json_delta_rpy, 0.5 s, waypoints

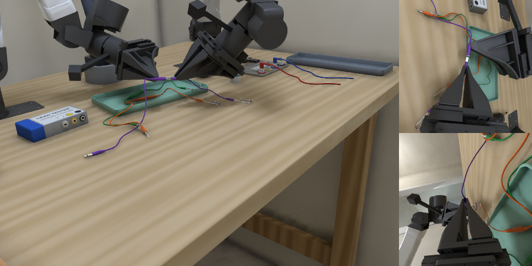R 288 -60 69, 93 27 -26, -23 -13 -96, 5. L 314 -11 69, -45 -53 -72, -89 26 37, 5. Camera 889 -493 266, -68 62 -40, 69 73 -4

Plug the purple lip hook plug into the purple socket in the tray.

{"right": {"position": {"x": 0.1, "y": -1.0, "z": 0.6}, "rotation": {"roll": 0.0, "pitch": -0.2, "yaw": -0.3}, "grip": 0.00}, "left": {"position": {"x": -1.7, "y": -4.2, "z": 1.0}, "rotation": {"roll": -0.1, "pitch": 0.3, "yaw": 0.1}, "grip": 0.00}}
